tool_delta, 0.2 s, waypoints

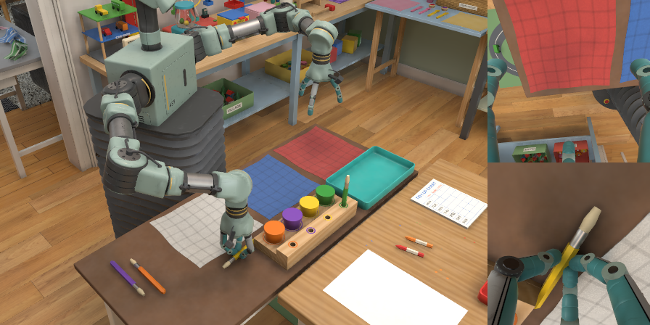R -26 995 947, 0 100 0, -74 0 67, 7, tips 0 -18 146, 5 6 145, -7 6 144. L 251 805 1480, 0 100 0, -39 0 -92, 142, tips 0 82 147, 71 -41 147, -71 -41 147. Base. Camera 1009, -1 59 81, 100 1 0

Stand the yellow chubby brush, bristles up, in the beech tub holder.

R499500500500500500493t500517492i489484490m511487491 L500500500500500500500 B500500500
